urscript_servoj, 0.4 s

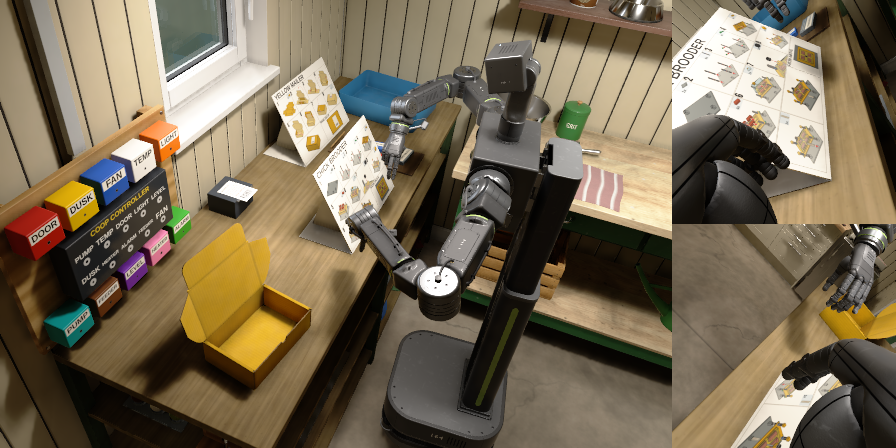R joints 88 69 -92 130 107 -55 -35, 362 -149 197, 0 0 -100, 0 100 0, 81, tips 13 -11 103, 20 89 104, 5 90 105, -9 34 56, -18 32 51. L joints 32 79 -43 130 97 -49 -31, 378 200 161, 4 -10 -99, -34 93 -11, 54, tips 13 -9 105, 17 -76 106, 3 -76 106, -10 -77 102, -26 -94 82. Torso joints 796. Base. Camera 148 1378 1210, 19 -74 -64, -95 -30 6
servoj([1.5354, 1.2030, -1.6136, 2.2694, 1.8702, -0.9664, -0.6188]) # right
rq_move(0) # right
set_thumb([0.013, -0.011, 0.103]) # right
set_index([0.020, 0.089, 0.104]) # right
set_middle([0.005, 0.090, 0.105]) # right
set_ring([-0.009, 0.034, 0.056]) # right
set_little([-0.018, 0.032, 0.051]) # right
servoj([0.5590, 1.3777, -0.7418, 2.2724, 1.6892, -0.8636, -0.5366]) # left
rq_move(83) # left
set_thumb([0.013, -0.009, 0.105]) # left
set_index([0.017, -0.076, 0.106]) # left
set_middle([0.003, -0.076, 0.106]) # left
set_ring([-0.010, -0.077, 0.102]) # left
set_little([-0.026, -0.094, 0.082]) # left
set_torso([0.796])
set_base([0.000, 0.000, 0.0000])

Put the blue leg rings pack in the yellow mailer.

servoj([1.5365, 1.1999, -1.6139, 2.2707, 1.8673, -0.9663, -0.6134]) # right
servoj([0.5568, 1.3815, -0.7413, 2.2712, 1.6946, -0.8604, -0.5427]) # left
set_base([0.005, -0.075, 0.0318])
